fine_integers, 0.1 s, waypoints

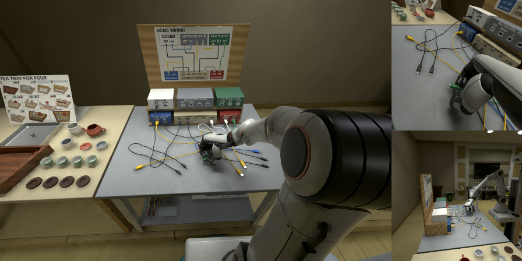R 507 86 17, -17 25 -95, 84 53 0, 0, tips 25 51 153, 26 80 156, 9 61 99, -14 57 88, -30 57 80. Base. Head -2 42. Camera 25 153 651, 74 -3 -67, -3 -100 0
50662,8602,1680,-13815,-25077,-2074,0,2465,5099,15336,2591,8000,15595,945,6125,9889,-1382,5697,8837,-2979,5679,7955,0,0,0,-344,7320

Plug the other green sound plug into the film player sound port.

51526,7203,6308,-17095,-23180,-2606,96,2538,5494,15265,2587,7711,15511,952,6206,9164,-1369,5809,8187,-2976,5805,7537,19,-14,0,-481,7301
